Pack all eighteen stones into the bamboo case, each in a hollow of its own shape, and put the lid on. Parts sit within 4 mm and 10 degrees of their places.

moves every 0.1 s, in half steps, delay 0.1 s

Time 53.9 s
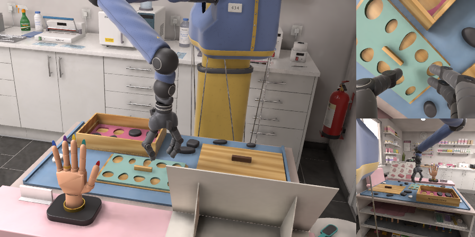C524 R496669545500600500584500555055t500460676i515538678m485538678e434530616

R584514432498468499500
R586512432497470500500
R584514435497474500500
R578512438497482500500
R567512445497488500500
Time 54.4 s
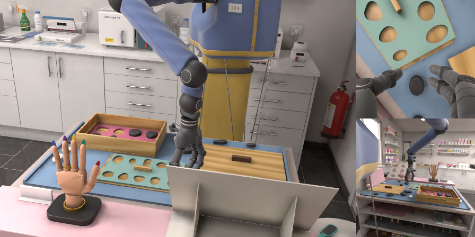C524 R518673526500600500567500574055t500460676i515538678m485538678e457533599

R551508460e564514463
R535504475
R518498489
R504496501500500500500
R500496503
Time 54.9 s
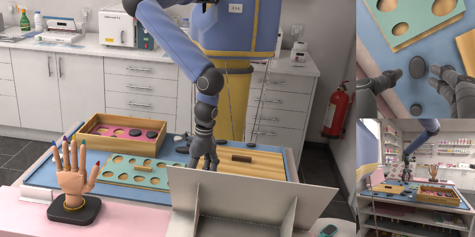C524 R525675520500600500565500576055t500460676i515538678m485538678e467534595

hold
hold
R505506504
R505516504
R505526504
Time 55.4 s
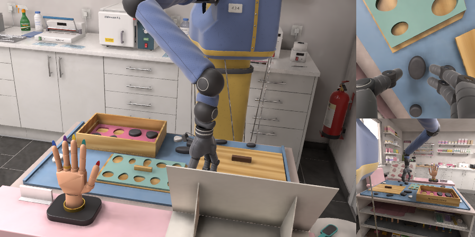C524 R526677520500600500565500576055t500460676i515538678m485538678e468536594

R503530503
R502526504
R502516504
R502506501
hold
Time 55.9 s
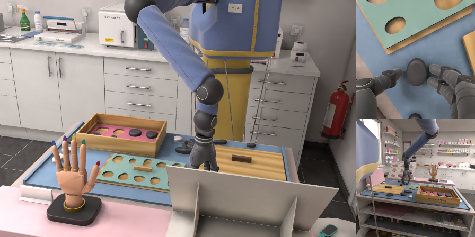C524 R526684520500600500565500576055t500460676i515538678m485538678e469540594

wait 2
Rt500505500i500495500m500495500
hold
Rm500495500
Rt500504500i500496500m500495500
Rt500504500i500496500m500495500
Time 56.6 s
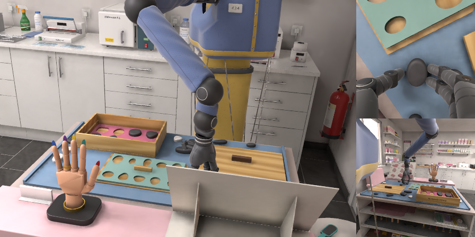C524 R526684520500600500565500576046t500465676i515534678m485533678e469540594

Rt500504500i500496500m500495500
Rt500504500i500495500m500495500
Rt500503500i500498500m500498500
Rt500510497i500493498m500493498
Rt500517494i500488496m500488496
R502488504t500520493i500486496m500485495
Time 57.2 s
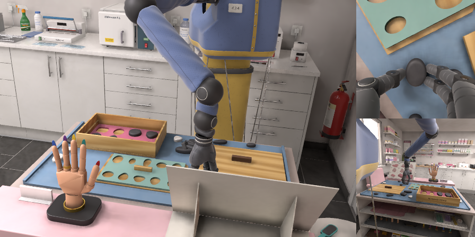C524 R526684520500600500565500576038t500469676i515530678m485528678e469540594

R502474504i500485496m500485496
R496454510500498500500
R485436524500492500500
R470424537500484500500e452446521
R459420549500476500500
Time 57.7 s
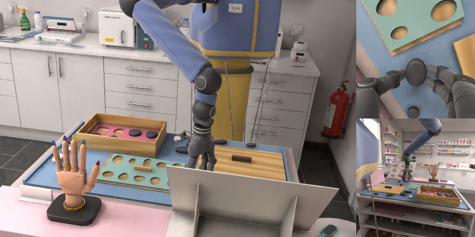C524 R523674523500600500562500578037t500470676i515530678m485528678e464535596

R455430557500468500500
R456452560502464501500
R457470558502462501500
R455484557502462501500
R454492558502462501500e453484536
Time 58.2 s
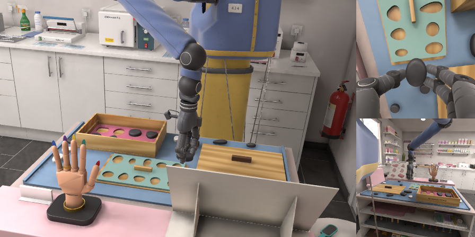C524 R510660539500600499531501595037t500470676i515530678m485528678e444521608

R453494560503462500500e450494539
R451496561503462500500e441514546
R453496560500462500500e441518549
R453498560500462500500
R454496561500462500500
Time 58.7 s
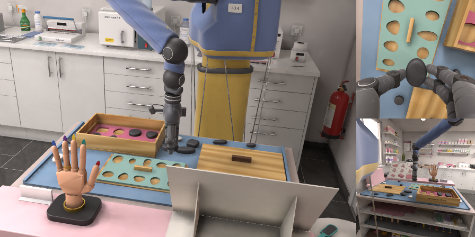C524 R497660555501600499496501600037t500470676i515530678m485528678e429521621

R454496561502462501500e443520556
R454496558502462501500e444524557
R453498560502462501500
R454496558500462500500e453520560
R454496558500464500500e449530567
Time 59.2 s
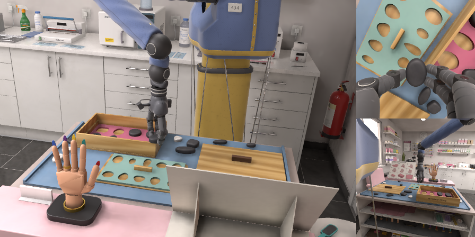C524 R484660571500600500460500592037t500470676i515530678m485528678e414524637

R453496560500464500500e451518568
R451494561502462501500
R454496561502462501500
R454498561500462500500
R454496558500462500500
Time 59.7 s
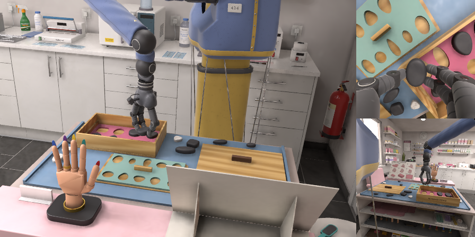C524 R472660585500600500434500575037t500470676i515530678m485528678e404527652

R453496560502462501500
R454496561502462501500
R453498560500464500500
R453498560500464500500
R449500564500462500500
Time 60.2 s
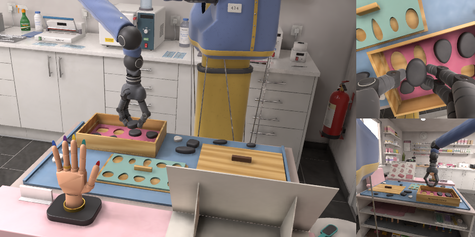C524 R458660603501600500410501544037t500470676i515530678m485528678e393531677

R445502572502462501500
R442506575502468501500
R442508572499478502500
R451508561499488502500
R469506544502494501500
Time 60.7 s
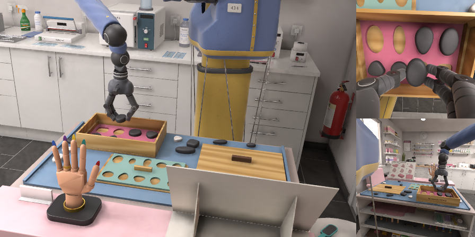C524 R443663621501600499402501520037t500470676i515530678m485528678e387536704

R483504525
hold
hold
hold
hold
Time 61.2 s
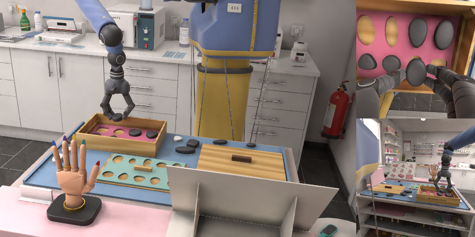C524 R440664624500600501402500519037t500470676i515530678m485528678e387537707

R504504511
R505516515500502500500
R505536512
R505550504
R503552503
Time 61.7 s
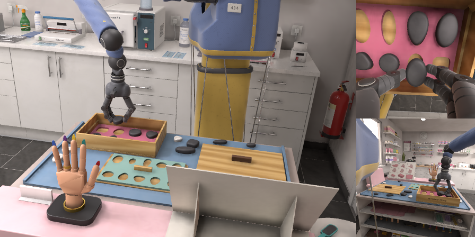C524 R441671626500600501402500520037t500470676i515530678m485528678e387537704

R503544503497500500500
R503530503
R503516503
R502506504
hold
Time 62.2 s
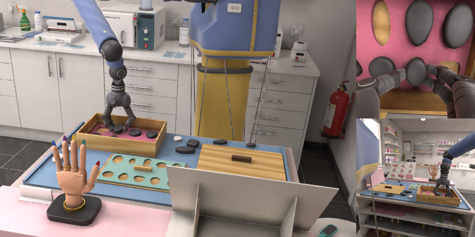C524 R441680626500600500402500520037t500470676i515530678m485528678e387537701

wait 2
Rt500514496i500488497m500488497
Rt500505499i500496499m500496499
Rt500499500i500501500m500501500
Rt500498500i500502500m500502500
Rt500498500i500503500m500503500
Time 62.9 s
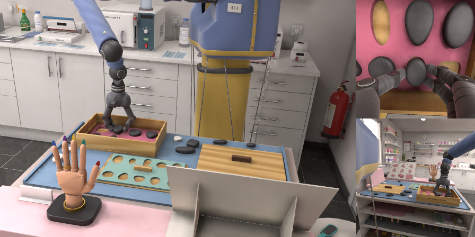C524 R441680626500600500402500520040t500467676i515531678m485529678e387537701

hold
R502496501t500500499i500501500
R502484501
R500472497t500500499m500503500
R494462479500502500500t500499501
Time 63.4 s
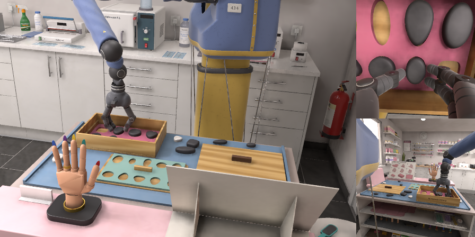C524 R441679626500600500402500520043t500467676i515533678m485531678e387537702

R486458458500504500500
R477458435500510500500t500499501
R471462418500514500500
R467468410502518501500
R467472407502520501500
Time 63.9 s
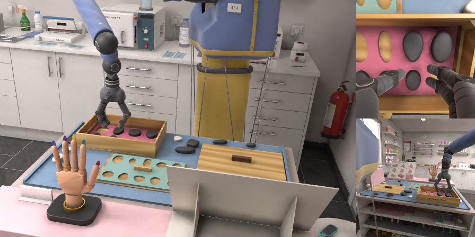C524 R435668610501600500404501528045t500466676i515533678m485534678e389535694

R466474406500522500500
R464480407499522502500
R466488406499522502500
R466496406499520502500
R466504406499520502500e529496419
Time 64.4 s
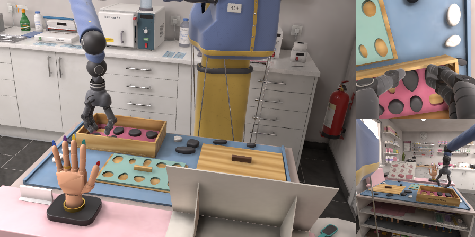C524 R426664587501600501411501545045t500466676i515533678m485534678e392534679

R466512406499522502500e534498413
R467518407499522502500e540502412
R466522409499520502500
R466522409497520503500
R466522411497520503500
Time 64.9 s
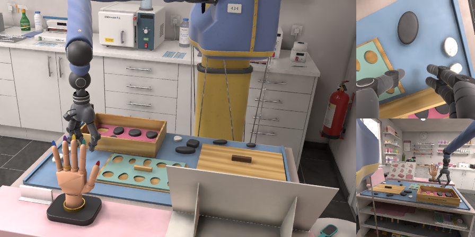C524 R414670558501600501422500563045t500466676i515533678m485534678e404535652

R469520420497514503500
R474518432499508502500
R481512452499504502500
R488506468
R493500486
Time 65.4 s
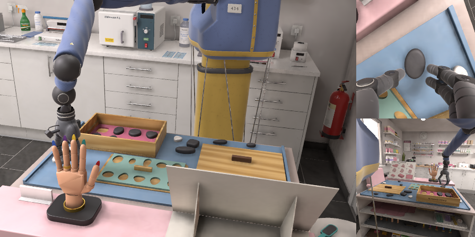C524 R407675539501600501429500570045t500466676i515533678m485534678e415539636

hold
hold
hold
R505502504t500495500i500504500m500504500
R505508507t500490500i500509500m500509500
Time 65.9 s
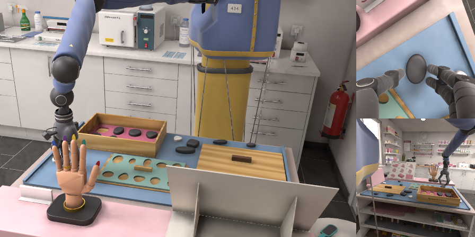C524 R406675538500600500429500570045t500466676i515533678m485534678e415540636

R505512507499502502500i500509500
R503510505
R503510505
R503512505
R502512504
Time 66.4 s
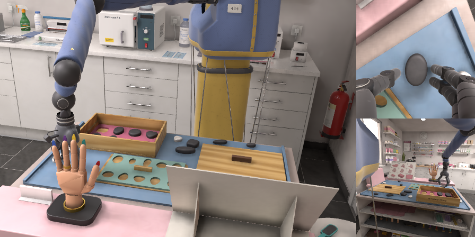C524 R407679538500600500429500571063t500456676i515542678m485542678e415542636

R502512504
R503512503
R502510501
hold
hold
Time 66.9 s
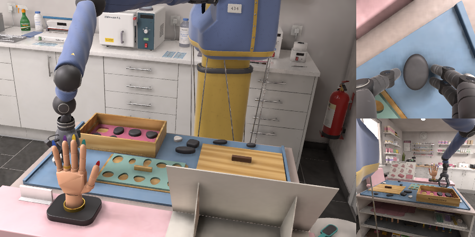C524 R407683538500600500429500571064t500456676i515542678m485542678e416544635

R503496503
hold
Rt500504500i500496500m500496500
Rt500505500i500495500m500495500
hold
Rt500505500i500495500m500495500
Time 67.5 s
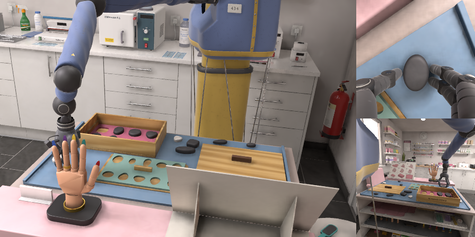C524 R407684538500600500429500571057t500459676i515539678m485539678e416544635

Rt500505500i500495500m500495500
Rt500505500i500495500m500495500
Rt500501500i500499500m500499500
Rt500508498i500495499m500495499
Rt500515496i500489497m500489497
Rt500521494i500485496m500485496
R502494504
R502482504i500484497m500485497
R505466504
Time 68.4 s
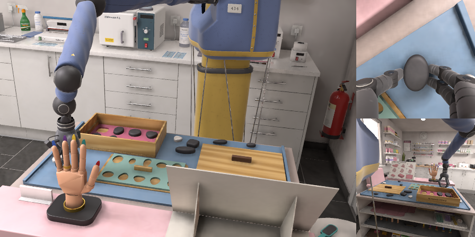C524 R407683539500600500429500571048t500464676i515535678m485535678e416543636

R515444513500498500500
R527426527500494500500e480464523
R541418541500486500500e473458537
R554420550500480500500
R565438562501478498500
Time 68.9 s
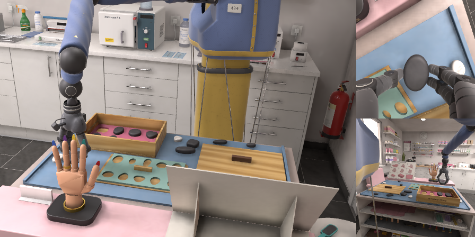C524 R415666546499600499423500564048t500464676i515535678m485535678e408533647

R572458569501476498500
R577478573501476498500
R581490574503476500500
R583496576503476500500e485500526
R583496576501476498500e489496525
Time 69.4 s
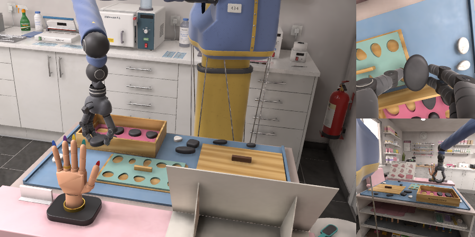C524 R435660565499600499411499545048t500464676i515535678m485535678e401531659

R581498577501476498500
R581500577501474498500
R581502577501476498500
R578504574501478498500
R575508569501482498500
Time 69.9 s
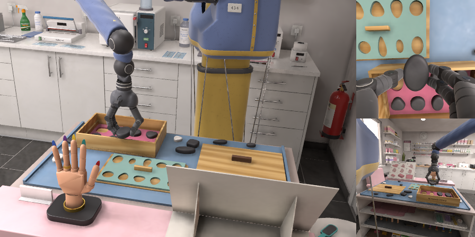C524 R456661585499600499403500525048t500464676i515535678m485535678e398532665

R566510561501488498500
R548508545501494498500
R532504531e501500496
R517500515
R506496505501500498500
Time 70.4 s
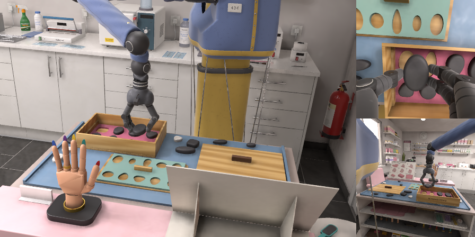C524 R467664595500600499402500519048t500464676i515535678m485535678e398533664

hold
hold
R500506503
R500520503
R500536503
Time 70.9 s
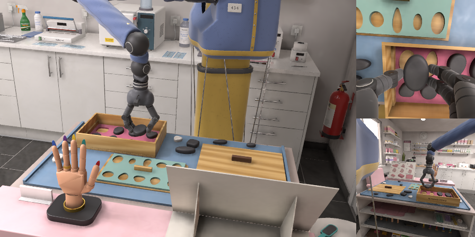C524 R467666595500600500402500519048t500464676i515535678m485535678e398533663

R500548500
R500550503
R503542503
R503528503
R503516503
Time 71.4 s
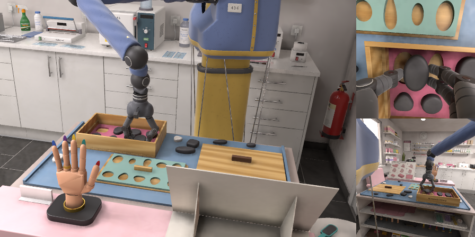C524 R467678595500600500402500519048t500464676i515535678m485535678e400537660

R500504503
hold
hold
hold
R502498501t500510498i500492498m500492498
Rt500501500i500499500m500499500
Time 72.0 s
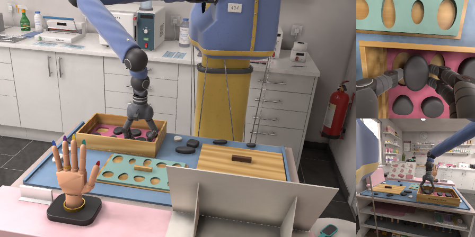C524 R467680595500600500402500519048t500464676i515535678m485535678e400538660

Rt500499500i500502500m500502500
Rt500498500i500503500m500503500
Rt500498500
hold
R500492503498500493500m500501500
R497484503496500478500m500501500
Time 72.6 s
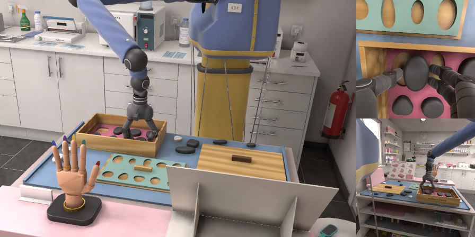C524 R467680595501600500402501519055t500461677i515538678m485538678e399538661

R495478506494500468500
R492476506494500465500
R495480503494500471500
R499488502t500499500
hold
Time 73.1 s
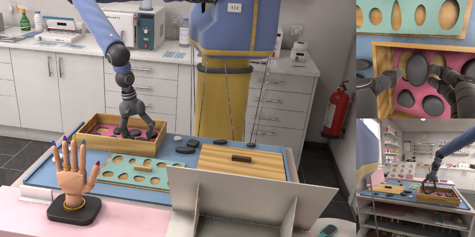C524 R466675596524597495405525518055t500461677i515538678m485538678e393538678

hold
hold
R500496503
hold
R500496503
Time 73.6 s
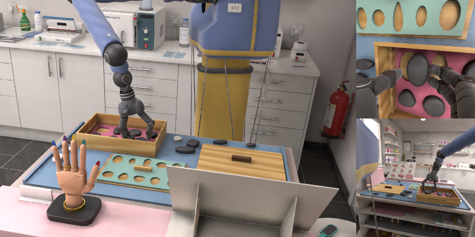C524 R466675595526596495405526518056t500460677i515538678m485538678e393538679

hold
hold
R506498502t500504500i500496500m500496500
R510498501t500505500i500495500m500495500
R516498500t500505500i500495500m500495500
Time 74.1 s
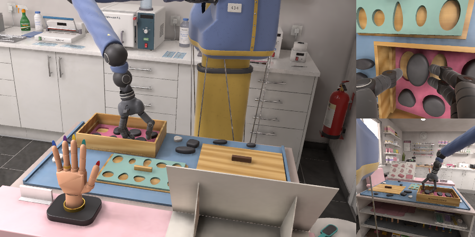C524 R467675596526596495405526518051t500462677i515537678m485536678e393538678

R521498497t500505500i500501500m500500499
R523498499t500502500i500499500m500499500e506496481
R523498499t500503499i500497499m500497499
R518498497t500504499i500494499m500495500
R514498499
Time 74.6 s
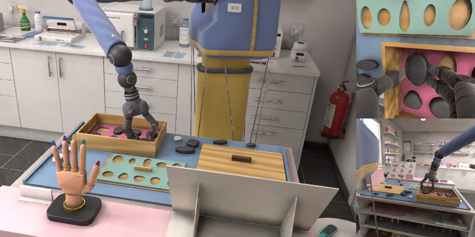C524 R472676595526596495405526518043t500468676i515533678m485533678e394537674

Rt500503500m500496500
R504498501t500503500i500497500m500496500
Rt500498501i500500501m500500501
hold
hold
